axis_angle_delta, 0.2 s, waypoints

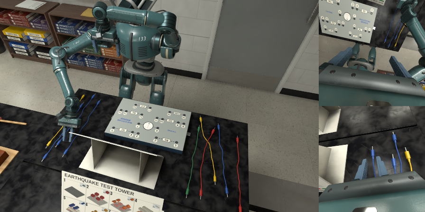R 666 -212 861, 72 6 -69, 10 -100 1, 26. L 349 -48 1260, 0 0 -100, 0 -100 0, 110. Base. Camera 1206 442 1883, -66 -16 -73, -26 97 2

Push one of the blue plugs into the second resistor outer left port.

right position: 2.3 0.1 -2.0; rotation: 0.00 0.00 -1.00 3.5
left position: 0.0 0.0 0.0
base: 0.0 0.0 0.0
